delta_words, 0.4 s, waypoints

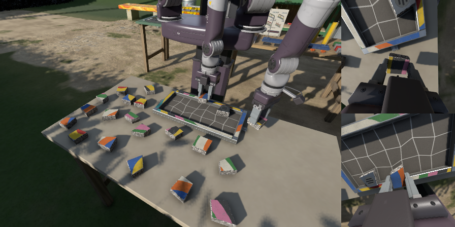R 160 443 660, 0 100 0, -82 0 57, 37. L 346 441 495, 0 100 -1, 85 1 53, 55. Base. Camera 1322, -1 64 76, 100 1 0

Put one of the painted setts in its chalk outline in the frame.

R right 4 down 2 tipaway 0 close 13 L right 1 down 1 away 1 cw 1 close 13 B500500500
